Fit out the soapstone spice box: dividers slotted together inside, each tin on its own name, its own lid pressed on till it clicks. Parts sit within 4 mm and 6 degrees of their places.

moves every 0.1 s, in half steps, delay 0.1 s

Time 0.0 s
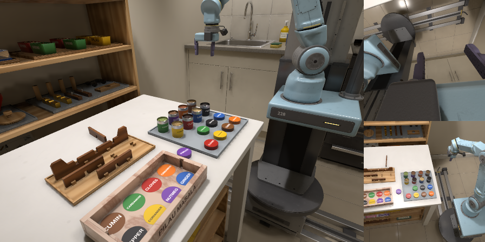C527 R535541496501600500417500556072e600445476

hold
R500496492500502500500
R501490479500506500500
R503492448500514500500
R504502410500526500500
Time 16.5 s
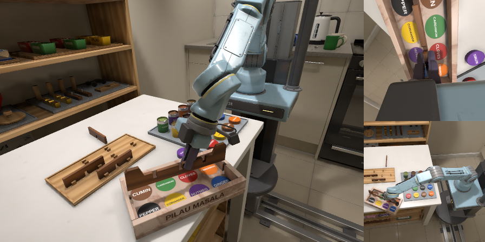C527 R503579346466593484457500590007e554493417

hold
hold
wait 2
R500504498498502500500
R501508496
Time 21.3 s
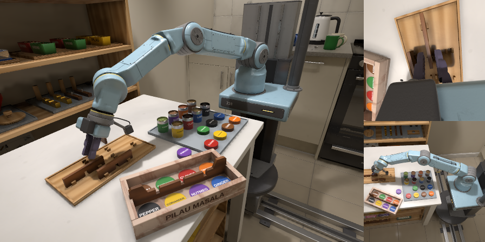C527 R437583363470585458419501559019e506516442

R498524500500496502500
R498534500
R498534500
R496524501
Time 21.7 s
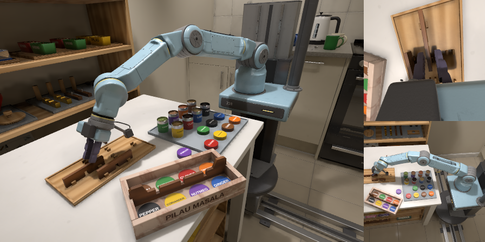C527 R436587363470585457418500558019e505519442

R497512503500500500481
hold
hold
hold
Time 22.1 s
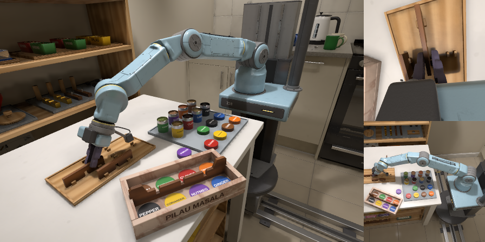C527 R436591364470585457418500558008e505521441

hold
hold
hold
R500498500
R500494500
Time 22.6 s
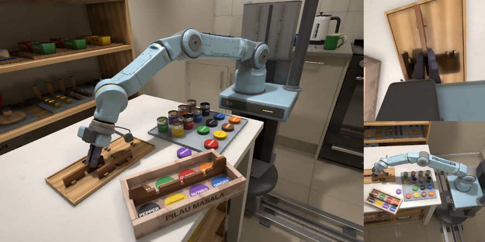C527 R436591364470585457418500558007e505521442

R500478500
R505462497500496502500
R532440486500480502500
R563426470498460500500
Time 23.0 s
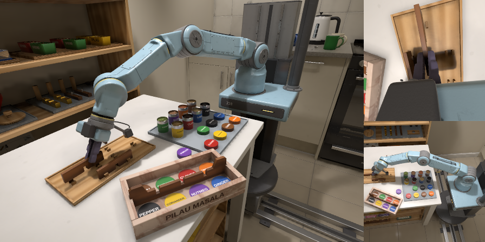C527 R437585363471585457417499555007e505518442

R595430458496440501500
R617450448496424501500
R633468440494414500500e492496516
R634488442494414500500
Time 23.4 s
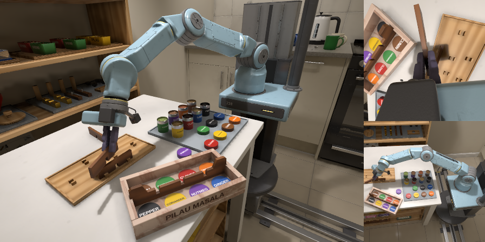C527 R459571353494584446401499510007e507507446

R616514453494426500500
R594532462495440497500
R558540477497462497500
R524534490500484498500
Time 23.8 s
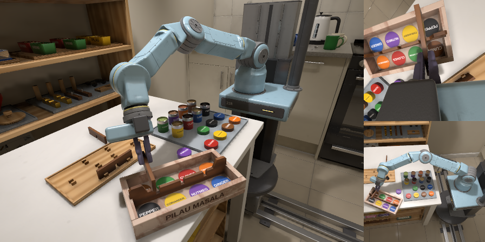C527 R482575344523582447408500461007e506513443

R508520498
R501512498
R502506500500500500500
hold
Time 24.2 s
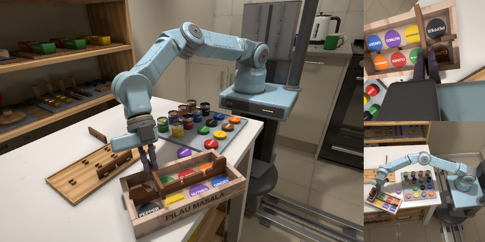C527 R484579343525581448410500457007e506517441

hold
R498500500
hold
hold
hold
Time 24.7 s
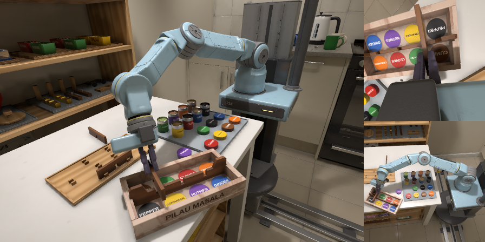C527 R484579343525581448410500457007e506517441

R502500500498500499500
R504502501495498497500
R502506501
R500510500
R499510502502500501500
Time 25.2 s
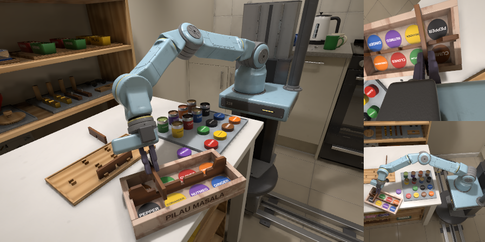C527 R484580343526580446410500456007e505518442

R499508504504500501500
R499508502505500503500
R500512500507500502500
R500520498507500502500
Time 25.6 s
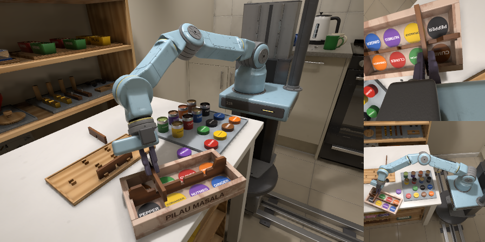C527 R484581344526581448410500456007e506518441

R500526498505500503500
R500532500
R499536502
R497534503
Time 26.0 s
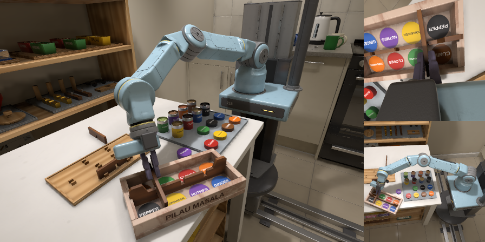C527 R485584343524584451410499456007e507520439

R497538503504500499500
R497536503
R497532503504500501500
hold
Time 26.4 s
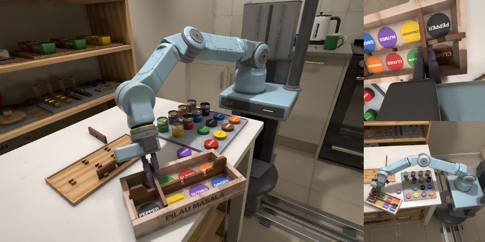C527 R485585343524583450410500456007e507521439

hold
hold
R499508502502500500500
R500488500500500498500
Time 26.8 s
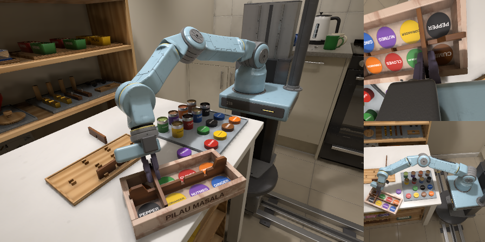C527 R485586343524583450410500456007e507521439

R500462500495500497500
R500446500489498497500
R499464502490498494500
R498494500493500496500
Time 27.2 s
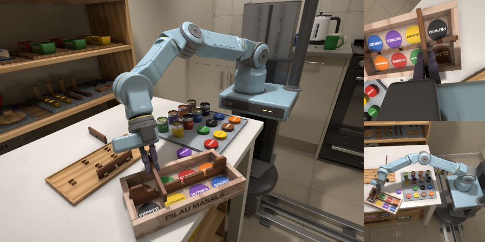C527 R484578343526580446410500456007e506517442

R500504500495500497500
R500502502498500499500
R500502500
hold
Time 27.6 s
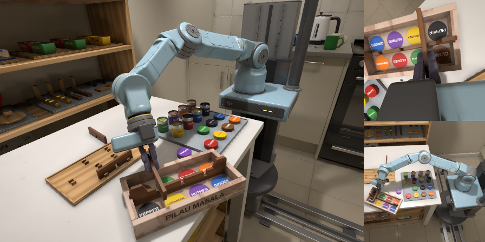C527 R484578343528578444410500456007e504518444

hold
R501510496481500490500
R502516493465500484500
R498518499474502486500
R500512500
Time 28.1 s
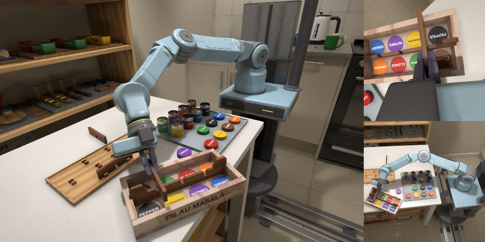C527 R484581342533567433410500456007e500523448

R500510502500500500500
R497506503503500503500
R499506502505500503500
R500508500507500502500
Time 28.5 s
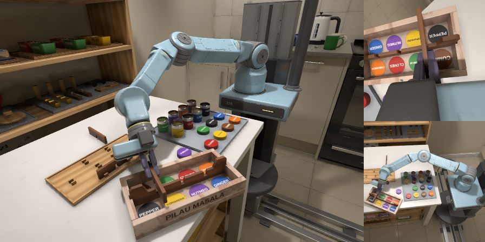C527 R484582343533566433410500456007e499525449

R501514498507500502500
R501518498505500503500
R501528498
R501536498502500500500
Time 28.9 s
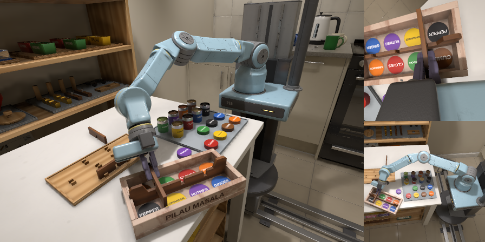C527 R485584343531570436410500456007e500524447

R500538500
R499532502
R499534502
hold
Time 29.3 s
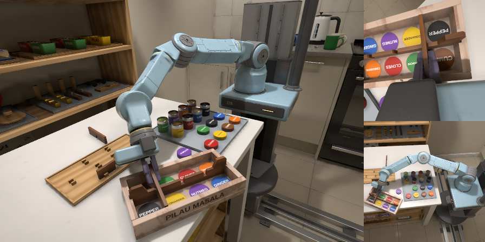C527 R485587342531570435410500456008e500526447

hold
R500508500502500500500
R500486500500500498500
R500462500495500497500
